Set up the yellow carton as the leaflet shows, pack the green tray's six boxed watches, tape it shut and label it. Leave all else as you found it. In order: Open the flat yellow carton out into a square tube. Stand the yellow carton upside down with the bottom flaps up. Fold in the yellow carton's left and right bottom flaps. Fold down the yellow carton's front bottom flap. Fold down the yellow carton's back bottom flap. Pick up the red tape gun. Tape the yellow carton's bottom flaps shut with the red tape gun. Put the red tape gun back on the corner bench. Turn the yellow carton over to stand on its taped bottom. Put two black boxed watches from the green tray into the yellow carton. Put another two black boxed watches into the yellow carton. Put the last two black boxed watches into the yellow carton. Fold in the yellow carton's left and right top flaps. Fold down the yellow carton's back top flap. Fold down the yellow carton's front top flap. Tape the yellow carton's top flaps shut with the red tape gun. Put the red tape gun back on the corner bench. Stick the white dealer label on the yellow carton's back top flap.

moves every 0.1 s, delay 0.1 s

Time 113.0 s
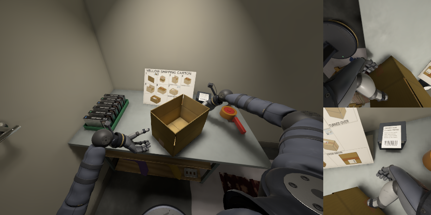C542 R566631395427567489539555574080t515499624i521594625m504595625r488594622l472595607e615566305 L480621335588516544513401510089t515505625i521401626m504401626r487402622l472401605e424628246 E481541

R505472511497499495500l500503499 L453455508510522523500i500497499e455455537
R503471510497500494500 L453456506510523522500e446444529
R501470508498500494500 L451459504509523522500e443436521
R500470504498501493500 L449461501509522522500e445431511
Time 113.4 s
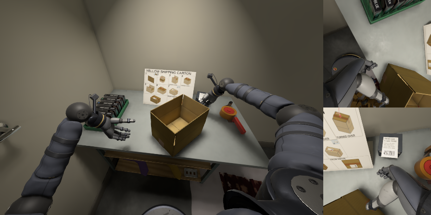C542 R568619399432572485543555572091t515494624i521599625m504599625r487599622l472600605e611563310 L459604337589542518544411487096t515509624i521400626m504397625r487396622l472397603e403608262 E481541

R498469501497502492500 L450463498509522522500e453433502
R496469499497502491500 L449465494509522522500e461440493
R495470497498502491500 L448469489509521522500e469452486
R492471495498503490500 L447474484508519522500e471457477
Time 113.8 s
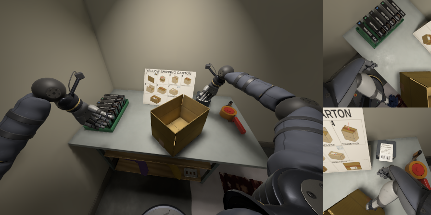C542 R567606400441579484551552569091t515494624i521599625m504599625r487599622l472600605e609558313 L437590335574567499561432459096t515509624i521400626m504397625r487396622l472397603e383581264 E481541

R489471493498503489500 L447478478508518522500
R487472491498503488500 L448482473508517522500
R485474490498503487500 L449487470507515521500
R482476489499503487500 L450490467507513519500
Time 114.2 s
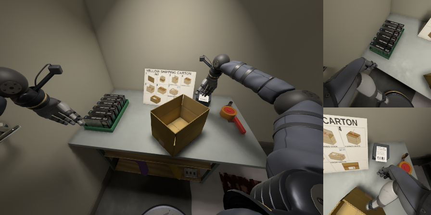C542 R564595397454587484562544565091t515494624i521599625m504599625r487599622l472600605e607553315 L414582326548588493565459436096t515509624i521400626m504397625r487396622l472397603e372567252 E481541

R479478489500502486500 L451493465507511518500
R477481489501501485500 L452496462507510518500
R475483490502499485500e481486512 L452498460507510517500
R473486491504498486500e481485511 L453499459508509516500
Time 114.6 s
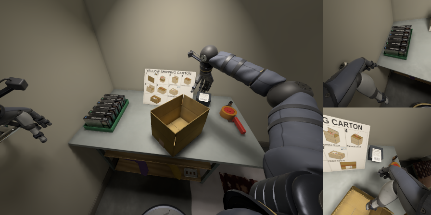C542 R555586392473595486572530563091t515494624i521599625m504599625r487599622l472600605e601548320 L392580311522598497561484422096t515509624i521400626m504397625r487396622l472397603e365563230 E481541

R474489492504497487500e482490510 L457500461507508514500
R484494495503498492500 L470499474504504509500
Lr497497499l493491496
R493501501 L487505498r493491498l496498499
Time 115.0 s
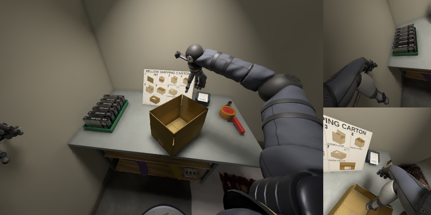C542 R547583390488599490573516566091t515494624i521599625m504599625r487599622l472600605e592544325 L378579299505600505552501415096t515509624i521400626m505396625r495404623l474398603e363554202 E481541

R494501502 L489505499499496499500r491489498l498500500
Lr489486497l499502502
R497499499500500499500 L490504500r488485497
L489504500r486484497l500501501 B501500495
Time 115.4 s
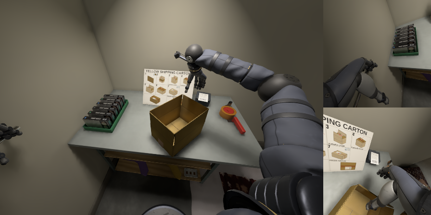C542 R547583390487599490573516566091t515494624i521599625m504599625r487599622l472600605e592544324 L378579298504600505552502414096t515509624i521400626m505395625r496404622l472398603e363554200 E481541

Lr485483496l500499500 B502500484
Lr485481495 B504500471
R498500502 L492505504r487478495 B505500459
R499501503 L494504506r489477494 B507500449
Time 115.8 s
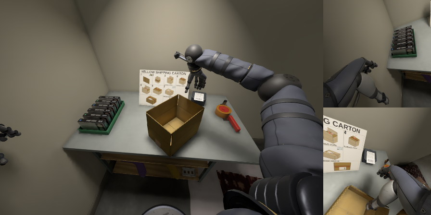C542 R547583390488599490573515566091t515494624i521599625m504599625r487599622l472600605e591544326 L377579298504600505553502415096t515510624i521400626m504396625r486403623l472399604e365554199 E481541

R500501502 Lr492481494 B507500440
L501500503r504503501 B508499432
R503500499 Lr508511504 B508499425
R503500499 L503499500500500500500r508512504 B509499421
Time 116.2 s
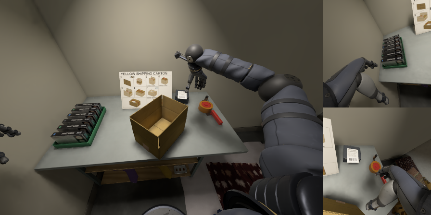C542 R548583390489599490573515566091t515494624i521599625m504599625r487599622l472600605e591544326 L377580299506600504554500416096t515510624i521400626m504396625r481386619l472399604e366554197 E481541

Lr505507502 B509499419
B510499419
L500500500 B510499420
B510499423
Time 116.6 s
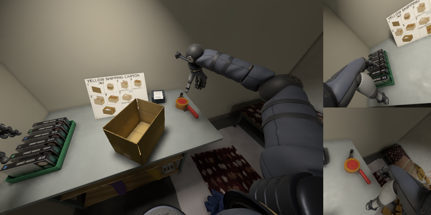C542 R548583390489599490573515566091t515494624i521599625m504599625r487599622l472600605e591544326 L377580299506600504554500416096t515510624i521399626m504396625r488396622l472399604e366554197 E481541

B509499427
B509499434
B508499442
L499500499 B507499451
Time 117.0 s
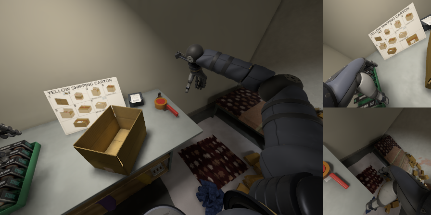C542 R548583390488599490573515566091t515494624i521599625m504599625r487599622l472600605e592544325 L377580299506600504554500416096t515510624i521399626m504396625r488396622l472399604e365554198 E481541

B505499461
R499499500 L500500498 B503499473
L500500498 B502499485
R497499499 L499500497
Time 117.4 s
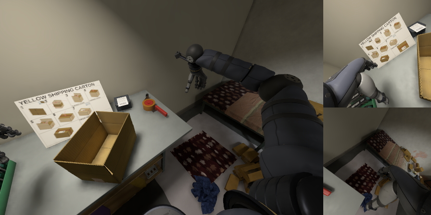C542 R548583390488599490573515566091t515494624i521599625m504599625r487599622l472600605e593544324 L377580298505600504554500416096t515510624i521399626m504396625r488396622l472399604e364554200 E481541

hold
hold
hold
hold
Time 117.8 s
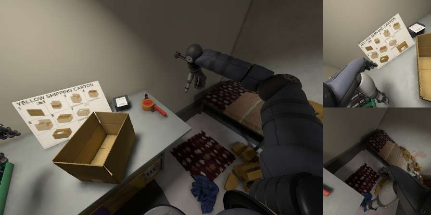C542 R547583390489599490573515566091t515494624i521599625m504599625r487599622l472600605e594544324 L377580298506600504554500416096t515510624i521399626m504396625r488396622l472399604e365554201 E481541

B500500500 E505500
E523502
E552505
E586508
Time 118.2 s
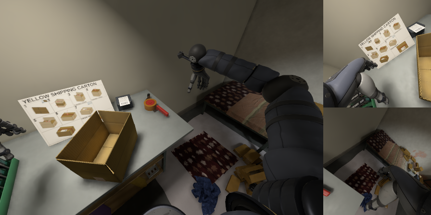C542 R555583388488599491576515563091t515494624i521599625m504599625r487599622l472600605e598544320 L380580304506600504550500414096t515510624i521399626m504396625r488396622l472399604e364554207 E484542

E616511
E638514
E648515
E646515
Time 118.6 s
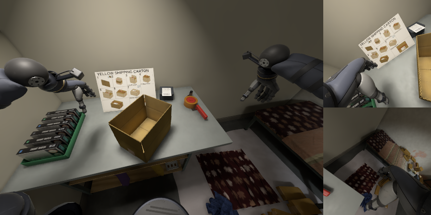C545 R622582345485599497597515520091t515494624i521599625m504599625r487599622l472600605e628543265 L428579352507600501504500400096t515510624i521399626m504396625r488396622l472399604e368553274 E511544

E632513
E607510
E573507
hold
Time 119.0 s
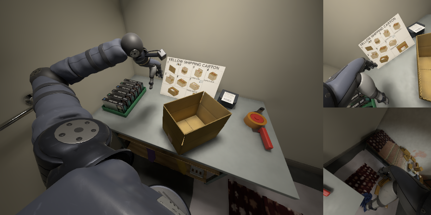C548 R663581266486599505593515467091t515494624i521599625m504599625r487599622l472600605e627542194 L501578373506600497452500412096t515510624i521399626m504396625r488396622l472399604e410552337 E543547

hold
hold
hold
hold
hold
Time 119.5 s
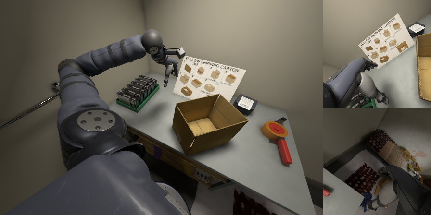C548 R666581251486599507590515458091t515494624i521599625m504599625r487599622l472600605e623542183 L515578373506600496444500417096t515510624i521399626m504396625r488396622l472399604e420552345 E548548

hold
L488510521m500501500r500501500
L476521542
L469526552
L469525553
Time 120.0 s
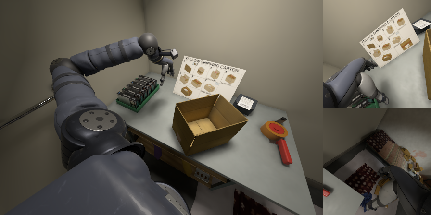C548 R666581251486599507590515458091t515494624i521599625m504599625r487599622l472600605e623542183 L508583384506600496444500417096t515510624i521399626m504397625r488397622l472399604e416550343 E548548

L470524553
L472524552
L472523552500499500500
L471524552
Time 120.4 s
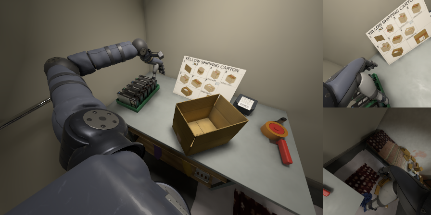C548 R666581251486599507590515458091t515494624i521599625m504599625r487599622l472600605e623542183 L496594406506600496444500417096t515510624i521399626m504397625r488397622l472399604e414549341 E548548

L470524552
L469525551
R500500500 L469526549
L469526547
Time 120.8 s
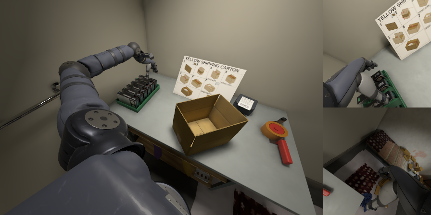C548 R666581251486599507590515458091t515494624i521599625m504599625r487599622l472600605e623542183 L484604428506600495444499417096t515510624i521399626m504397625r488397622l472399604e420554345 E548548

L469525543
L470524539501499500500
L479518527
L491508512
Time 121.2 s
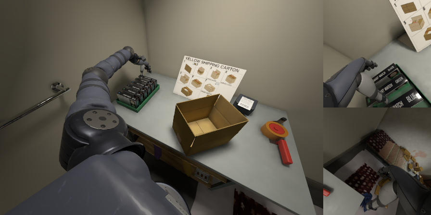C548 R666581251486599507590515458091t515494624i521599625m504599625r487599622l472600605e623542183 L471615446507600496445500416096t515510624i521399626m504397625r488397622l472399604e432563351 E548548

hold
hold
hold
hold
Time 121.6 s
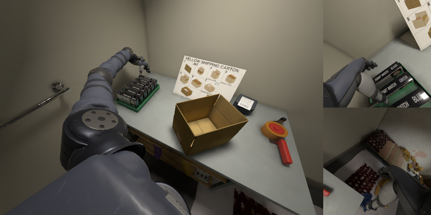C548 R666581251486599507590515458091t515494624i521599625m504599625r487599622l472600605e623542183 L470616447506600496445500416096t515510624i521399626m504397625r488397622l472399604e436565353 E548548

hold
L501500500
L501500499
hold
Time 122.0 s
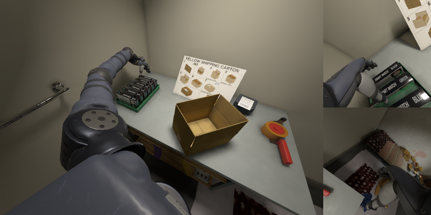C548 R666581251486599507590515458091t515494624i521599625m504599625r487599622l472600605e623542183 L470616447506600496445500416096t515510624i521399626m504397625r488397622l472399604e436565353 E548548

hold
L500502500r500499500
L499512500e501500500
L498523500501500500500
